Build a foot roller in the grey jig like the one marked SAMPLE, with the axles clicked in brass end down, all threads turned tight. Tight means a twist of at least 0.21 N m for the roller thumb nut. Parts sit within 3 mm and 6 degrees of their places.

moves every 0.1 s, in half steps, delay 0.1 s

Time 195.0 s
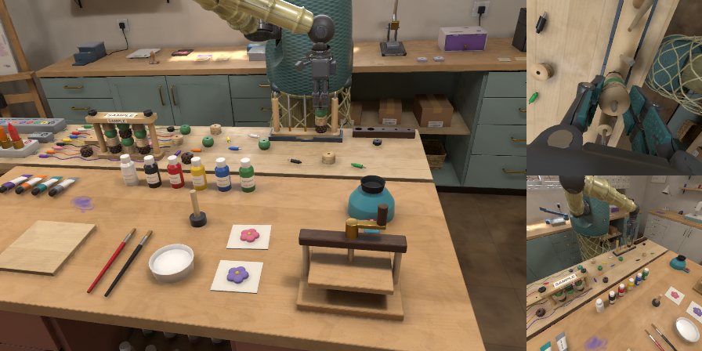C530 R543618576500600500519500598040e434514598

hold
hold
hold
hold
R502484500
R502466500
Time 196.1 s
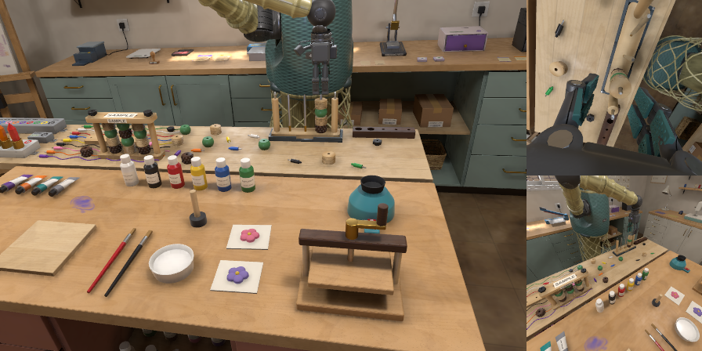C530 R543604574500600500519500598058e432510602

R503548408e524538462
R502570416e526546460
R501580424e526550460
R501586428e526550462
R501586428e526554462
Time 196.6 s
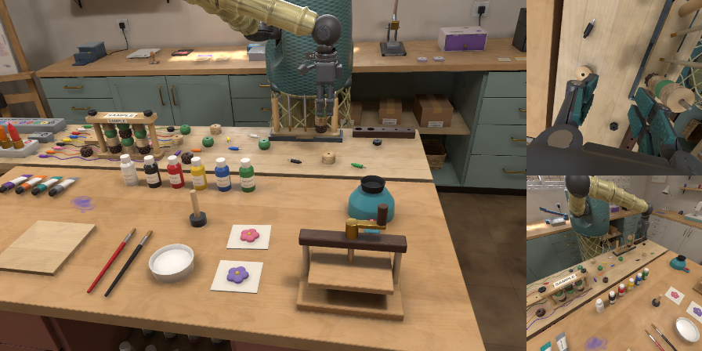C530 R544616549500600501519499598058e439520593

R502586434e528556464
R502580440e525554468
R502562458
R500540478
R501518492
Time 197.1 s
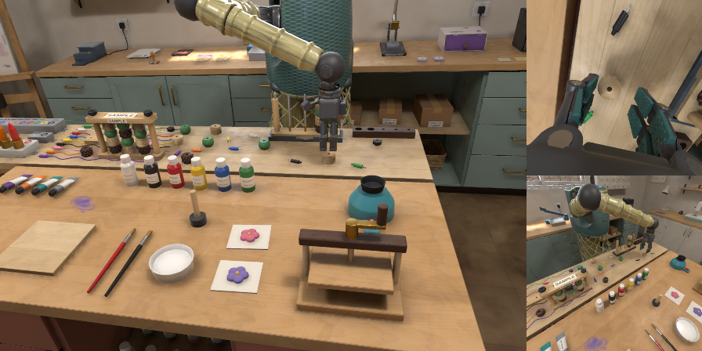C530 R544636532500600501519499598058e446533584

R500504498
hold
hold
R500516500
R498530500
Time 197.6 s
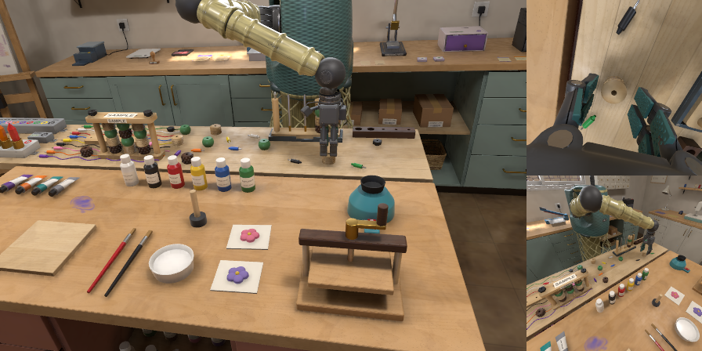C530 R544639531500600500519500598058e446534583

R498538500e503522492
R500534500e503522492
R500520500e500512496
Re502502498
hold
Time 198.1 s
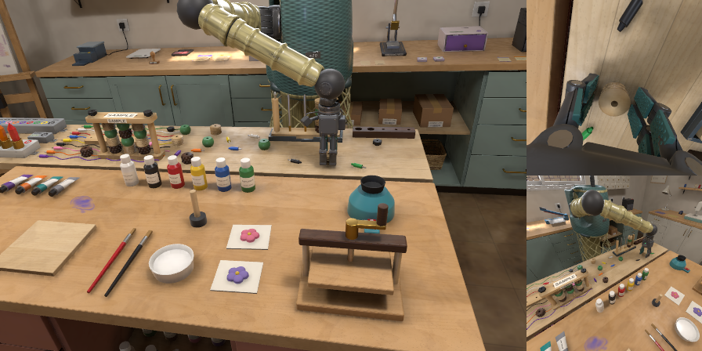C530 R544647531500600500519500598058e447538582

R502500502500500500460
R502500500500500500460
R500498500500500500460
R500498500500500500460
R500500500500500500490
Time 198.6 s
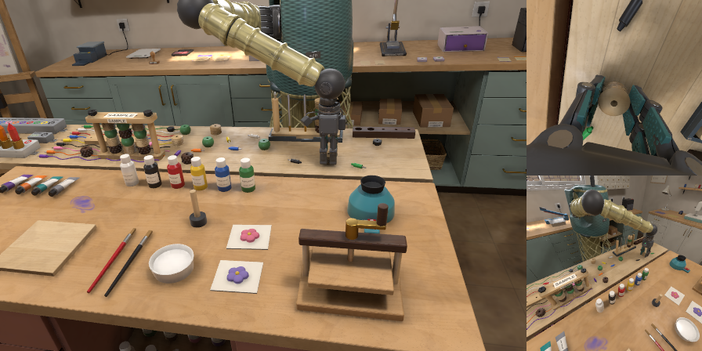C530 R544647531500600500519500598041e447538582

R500500500500500500490
R502500500500500500490
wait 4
R500498502
hold
hold
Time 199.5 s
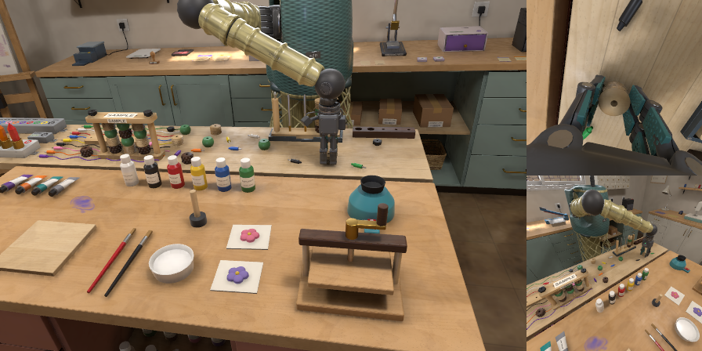C530 R544647531500600500519500598040e447538582

R500500500
R500492500
R500478500
R499456508e489478511
R494430522e480464520
R488416537e471452529
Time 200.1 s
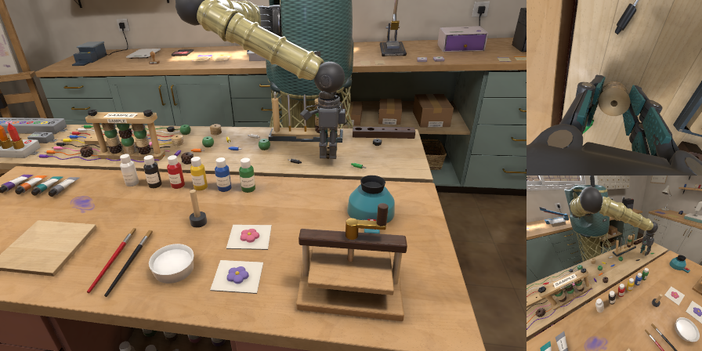C530 R544642532500600500519500598040e446536583

R485414553e462448537
R484418565e460448540
R479422572e456452544
R476428578e455454546
R476430580e455456548
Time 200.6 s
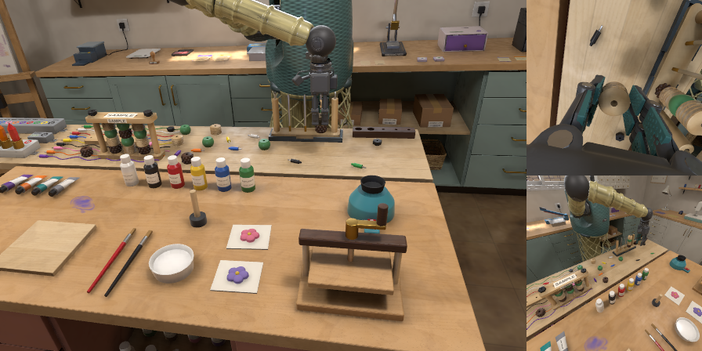C530 R539620546500600499519501598040e436522593

R476434582e457460548
R476440586e457464550
R476450584e459470548
R478462578e462478543
R482474563e471486533
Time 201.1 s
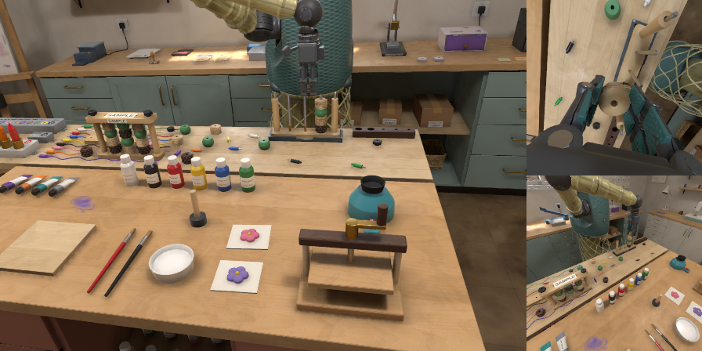C530 R532602570500600499519501598040e424511607

R488486543e482492520
R494494526e489496511
R497498514e495498506
R499500508e498500504
hold
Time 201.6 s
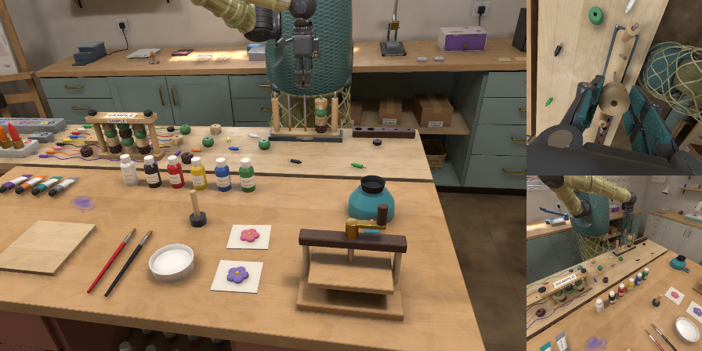C530 R529599579500600500519500598040e418509612

hold
hold
R500512500
R500524500
R502530500
R502530500
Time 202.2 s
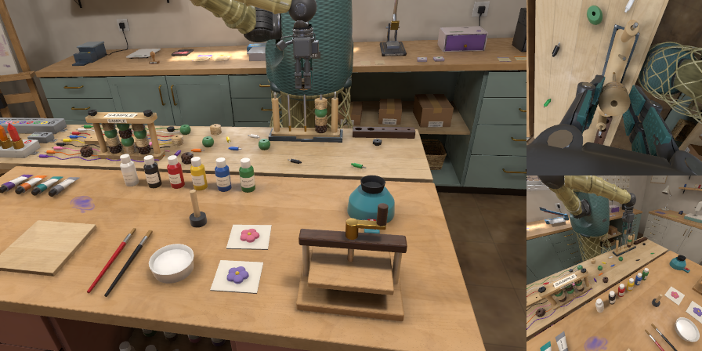C530 R529601579500600500519500598040e419510612

R500528500e501514488
R500526500e501516488
R500530500e503514488
R500536500e505514488
R502550500e506520482
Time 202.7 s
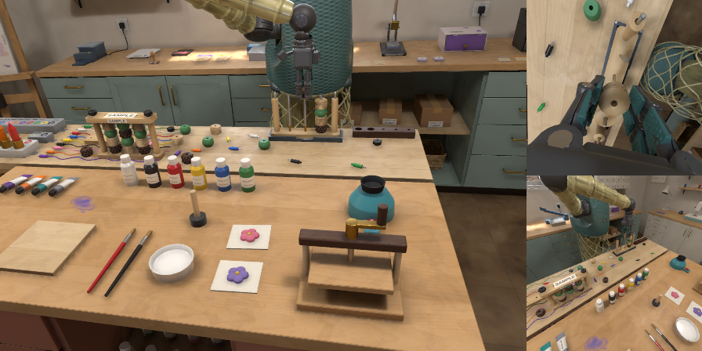C530 R529609579500600500519500598040e419513609

R502566500e506528476
R500574500e511532473
R500572500e510532475
R500554500e508524481
R500536500e503516488
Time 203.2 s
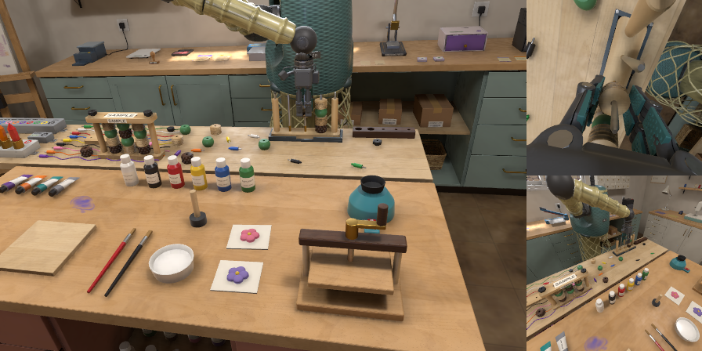C530 R529627579500600501519499598040e422520602

R500514500e505508494
R500504502498500500518
hold
hold
hold
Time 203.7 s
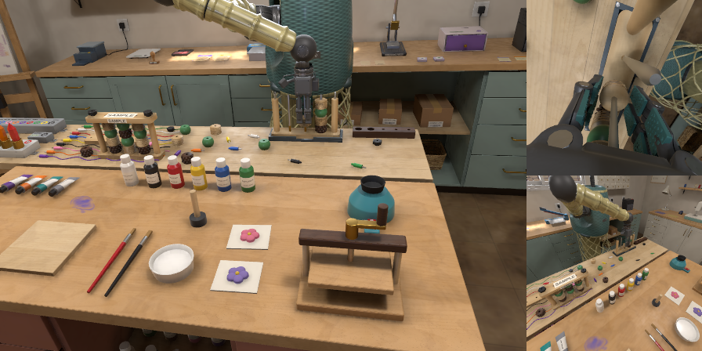C530 R529632579500600500519500598045e423522601

hold
hold
R500486500
R500470500
R502442500e492476519
R502418500e487468527
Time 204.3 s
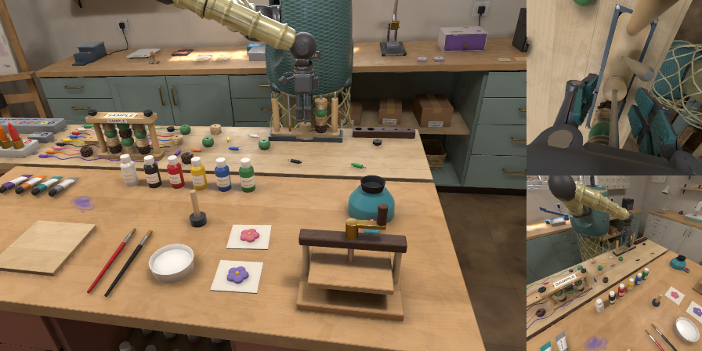C530 R529629579500600500519500598059e422521602

R496404498e482462536
R486404495e480466540
R463422484e464482545
R438446472e447498547
R415468462e437516548
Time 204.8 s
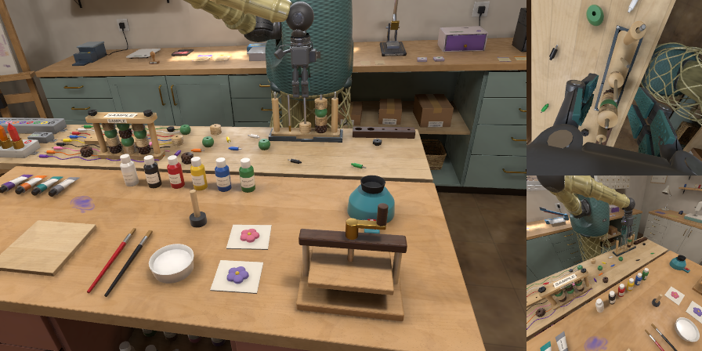C530 R526606578500600499519501598059e416512612

R407484459e437524548
R413504462e446530539
R423526465e459534526
R442560472e473540507
R462586482500500502500e483544492
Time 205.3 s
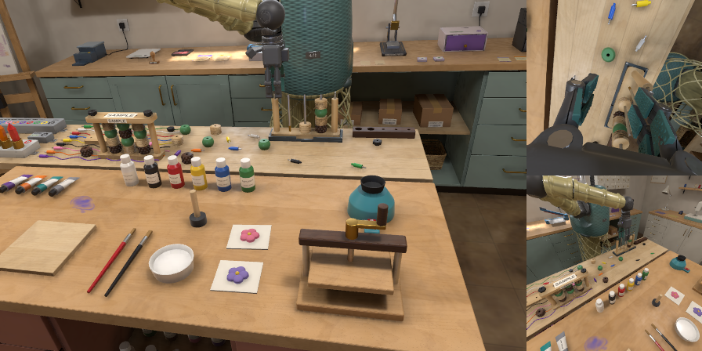C530 R503604567501600500519500598059e400519623

R473598487e492544483
R477598490e494542483
R479596492e496542484
R481588492e498538484
R487564493e497530488
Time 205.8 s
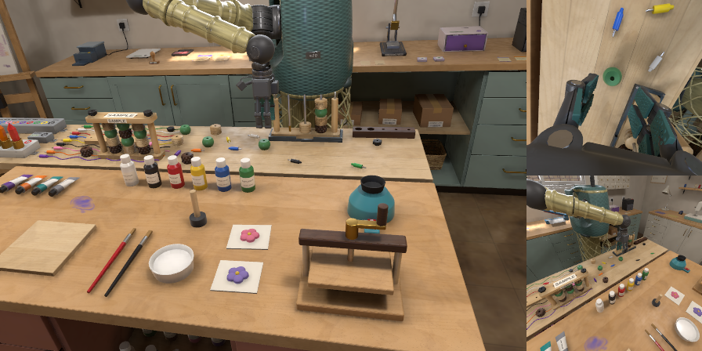C530 R495626564500600500519500598059e396531620

R492538495
R496516500
hold
hold
hold
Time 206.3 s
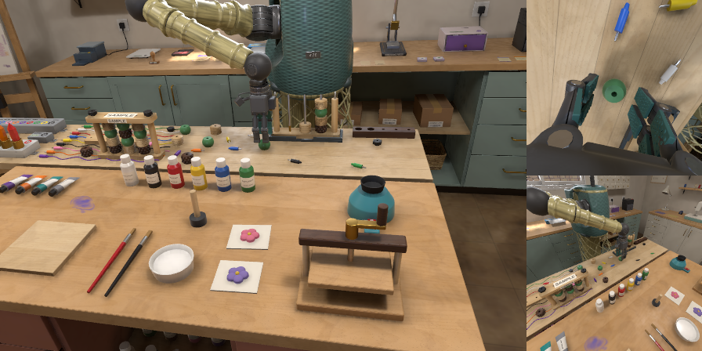C530 R492639562500600500519500598059e396536619

R502514500
R502528500
R502536500
R502534500
R500520500e501514494
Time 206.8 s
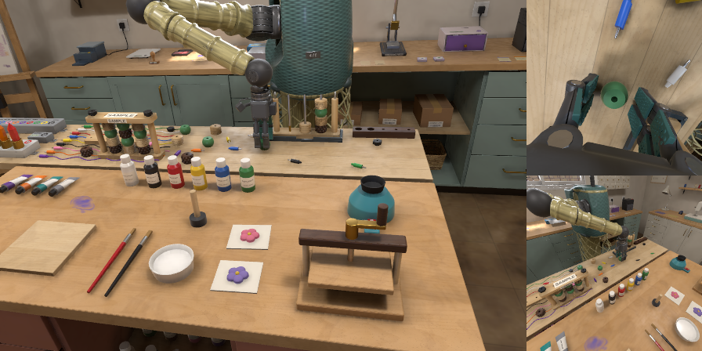C530 R492645562500600500519500598059e397537617

hold
hold
hold
R502500500500500500460
R502500500500500500460
